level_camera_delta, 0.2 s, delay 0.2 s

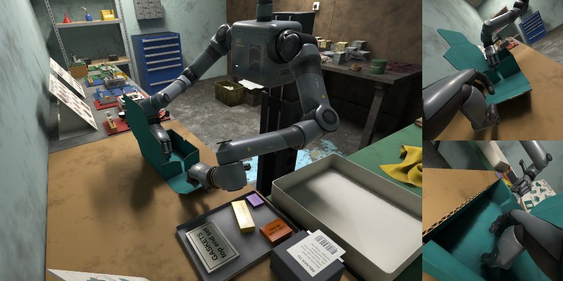R -242 577 886, -15 98 -14, 61 -2 -79, 51, tips 17 13 123, 26 79 125, 6 81 125, -16 81 121. L -64 551 649, -21 93 31, 70 37 -62, 10, tips 17 -28 106, 26 -64 109, 6 -44 75, -13 -41 67. Base. Camera 597, -2 50 86, 100 5 0

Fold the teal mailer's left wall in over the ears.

R500519501504500502510t500500501i502520499m500499500r500500500 L492500510501500500490t503492499i500500500m500500500r500500500
